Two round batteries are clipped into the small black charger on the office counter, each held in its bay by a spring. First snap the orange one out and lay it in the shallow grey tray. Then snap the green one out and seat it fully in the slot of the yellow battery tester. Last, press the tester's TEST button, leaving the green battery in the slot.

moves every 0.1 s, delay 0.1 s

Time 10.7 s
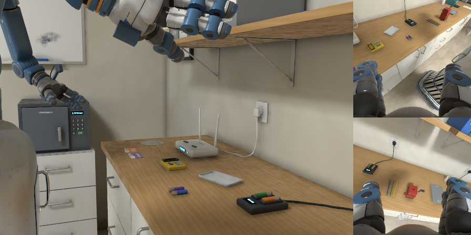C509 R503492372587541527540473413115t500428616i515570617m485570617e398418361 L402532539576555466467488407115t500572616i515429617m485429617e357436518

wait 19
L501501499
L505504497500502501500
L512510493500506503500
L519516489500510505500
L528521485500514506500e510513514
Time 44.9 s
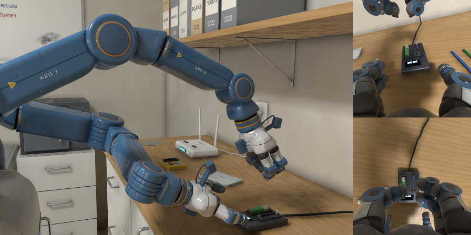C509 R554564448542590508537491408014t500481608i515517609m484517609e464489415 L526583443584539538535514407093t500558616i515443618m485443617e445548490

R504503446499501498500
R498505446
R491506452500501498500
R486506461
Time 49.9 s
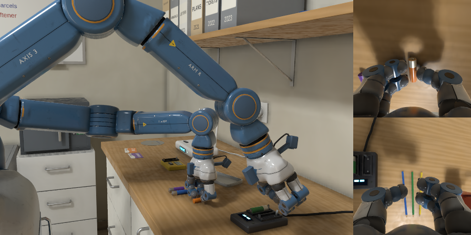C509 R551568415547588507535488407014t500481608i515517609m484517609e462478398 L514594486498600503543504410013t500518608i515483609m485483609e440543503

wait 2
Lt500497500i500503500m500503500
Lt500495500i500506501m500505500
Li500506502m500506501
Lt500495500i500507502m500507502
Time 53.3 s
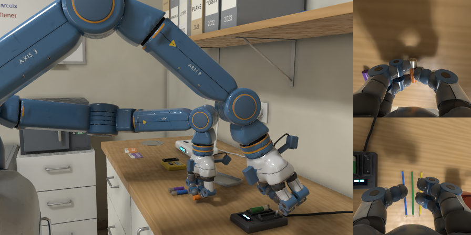C509 R551568415547588507535488407014t500481608i515517609m484517609e462478398 L514592486499600503543504410003t500514608i515488611m485488610e440542503

L500499501
L500495503501503500500
L501489506502506499500e499497502
L503485512504510496500
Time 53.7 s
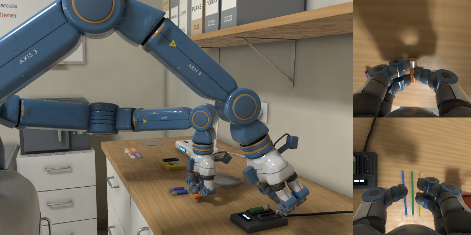C509 R551568415547588507535488407014t500481608i515517609m484517609e462478398 L515589487499600505539505408003t500514608i515489611m485488610e440541504

L504484520506514493500
L506485528509518490500
L508488532512521487500
L508490534515524488500
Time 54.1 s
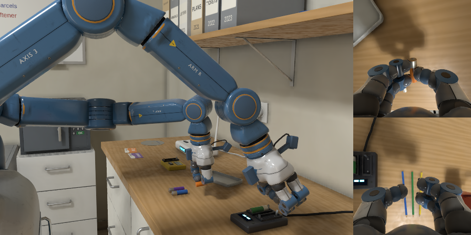C509 R551568415547588507535488407014t500481608i515517609m484517609e462478398 L517583498517597516515514402003t500514608i515489611m485488610e435538513

L508493534516525491500
L509495534515525495500e486496517
L509497535515525499500e490496512
L509498536513525504500e495494506
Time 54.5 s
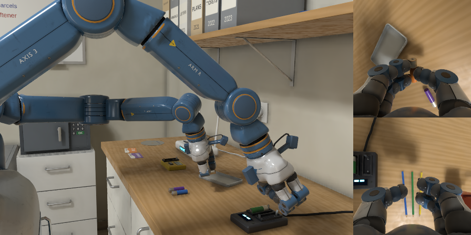C509 R551568415547588507535488407014t500481608i515517609m484517609e462478398 L521581514533590529479537409003t500514608i515489611m485488610e429536520

L509499535510524507500e500494501
L509501535508523509500e504495496
L508503534506522509500
L507505529505518506500
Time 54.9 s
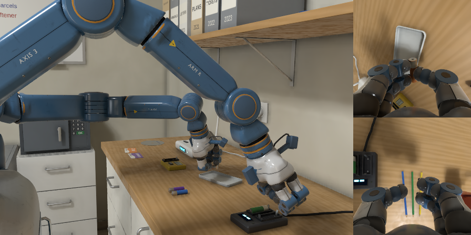C509 R551568415547588507535488407014t500481608i515517609m484517609e462477398 L525582529532591528445542428003t500514608i515489611m485488610e431534519

L505506524504514504500
L504505516502509502500
L502504509501505500500
hold
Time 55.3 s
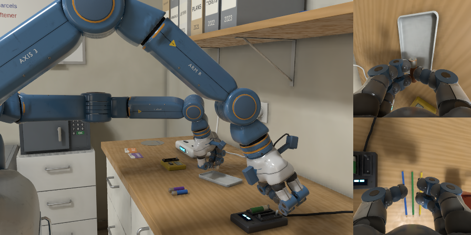C509 R551568415547588507535488407014t500481608i515517609m484517609e462478398 L527584537532591527433542438003t500514608i515489611m485488610e432534517

L500500501
hold
hold
hold
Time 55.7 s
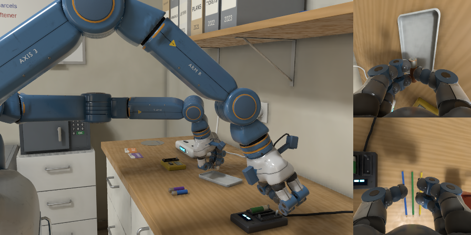C509 R551568415547588507535488407014t500481608i515517609m484517609e462478398 L527585538533591527433542439003t500514608i515489611m485488610e432534517

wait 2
L502508502498501503500
L504516503495501506500
L504516501
L502511500498500502500
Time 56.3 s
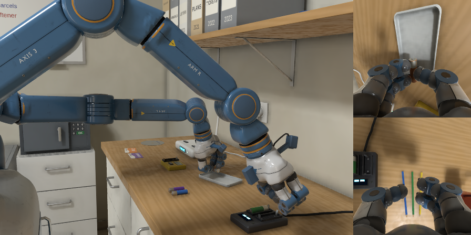C509 R551568415547588507535488407014t500481608i515517609m484517609e462477398 L528589538528593522431536437003t500514608i515489611m485488610e437536510

L499507502
L499506500
L500504500
hold
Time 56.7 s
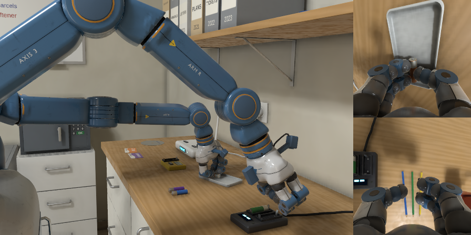C509 R551568415547588507535488407014t500481608i515517609m484517609e462477398 L528592539527594521430534437003t500514608i515488611m485488611e439537507

hold
Lt500492494i500509493m500508494
L500500500t500497498i500503498m500503498
L500499500t500501500i500499499m500499499
L500498500t500502500i500498499m500498499
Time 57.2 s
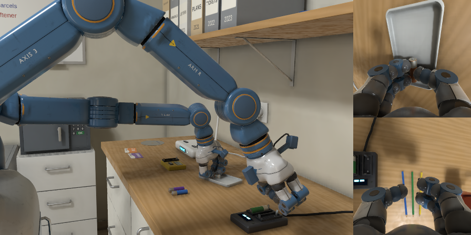C509 R551568415547588507535488407014t500481608i515517609m484517609e462478398 L528592539527594521430534437003t500514608i515488612m485488611e439537507

L500497500t500503500i500496499m500497499
L500496500t500505500i500493499m500494500
L500493500t500510500i500489499m500490500
L499488499t500513500i500486499m500486500
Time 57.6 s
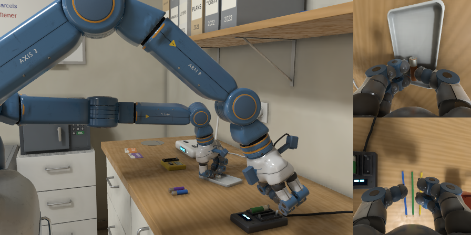C509 R551568415547588507535488407014t500481608i515517609m484517609e462478398 L528591539527594521430534437010t500517608i515485610m485485609e439536507

L498484495499499498500t500515500i500486500m500485500
L496481489498497496500t500519504i500481504m500481504
L494478480497495493500t500519507i500479507m500479507
L494478471496493491500t500522508i500480507m500480507
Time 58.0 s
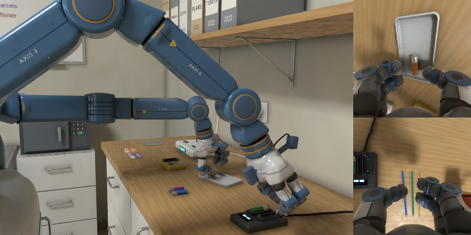C509 R551568415547588507535488407014t500481608i515517609m484517609e462478398 L528584535531593521434536434043t500534610i515468611m485468611e433533517

L494481466495492490500t500520505i500481504m500481504e482501521
L495484463494492489500t500520502i500480502m500480502e486503516
L496488462494491488500e488505512
L497490461494491487500m500490500e492507508
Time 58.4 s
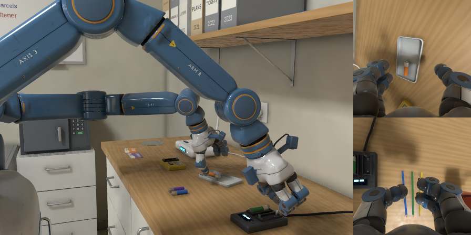C509 R551568415547588507535488407014t500481608i515517609m484517609e462478398 L525576520543588519449541424089t500557616i515446618m485446618e426534524

L497493460494490487500i500495500
L498494460493490487500
L498496460493490486500
L498497461494489486500e503515495
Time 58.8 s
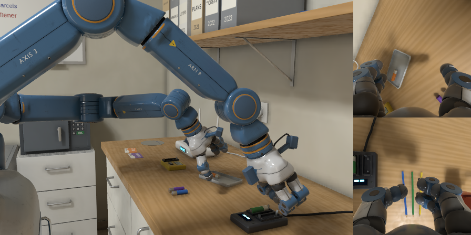C509 R551568415547588507535488407014t500481608i515517609m484517609e462478398 L525573502557580519470542414101t500562616i515439618m485439617e424537526

L499498460494489486500e506518491
L500499459493490485500e508519488
L500500460493490485500e509520485
L500502460494490486500e512518481
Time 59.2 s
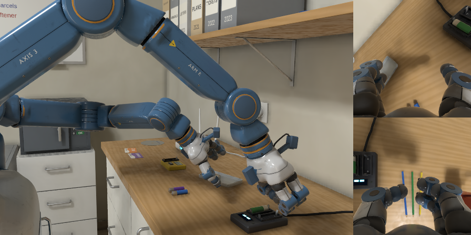C509 R551568415547588507535488407014t500481608i515517609m484517609e462478398 L525573485571567522493538408101t500563616i515438618m485439617e427546520

L500503460494490487500e514518477
L501504460494490487500e515519473
L502506461494490487500e515519470
L503507461495491488500
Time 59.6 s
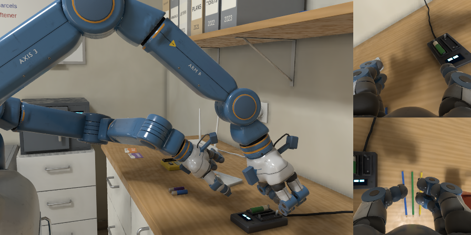C509 R551568415547588507535488407014t500481608i515517609m484517609e462478398 L525574467579554528515528405101t500563616i515438618m485439617e434554509

L504508461496492489500e517505467
L506510462496492490500e518496467
L507511468496494491500e516493470
L506511476497496493500e512494475
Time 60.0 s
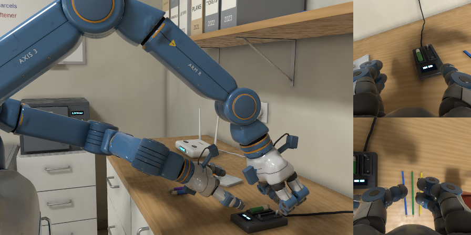C509 R551568415547588507535488407014t500481608i515517609m484517609e462478398 L528578451583543535530518406101t500563616i515438618m485439617e441554495

L505509485498497496500e508494482
L503506491499498498500e505495489
L502503496
hold
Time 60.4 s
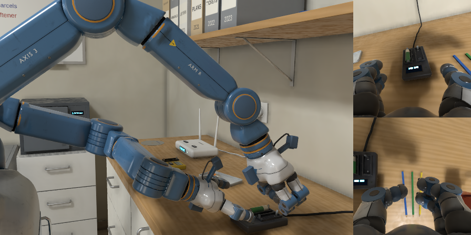C509 R551568415547588507535488407014t500481608i515517609m484517609e462478398 L530582445584539538535514407101t500563616i515438618m485439617e444552489

hold
L499499500
hold
hold
Rt500502500i500498500m500498500 L506509503t500497500i500502500m500503500
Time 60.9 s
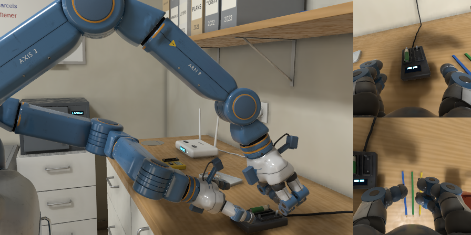C509 R551568415547588507535488407014t500481608i515517609m484517609e462478398 L530582445584539538535514407101t500563616i515438618m485439617e444552489

Rt500501499i500499499m500499499 L513518505t500492500i500508500m500509500
Rt500502500i500499500m500499500 L512519504t500488500i500511500m500512500e501502494
Rt500501499i500499499 L509515504t500488500i500511500m500512500e503496495
Rt500502499i500498499m500498499 L507512503t500488498i500511499m500511498e502497496
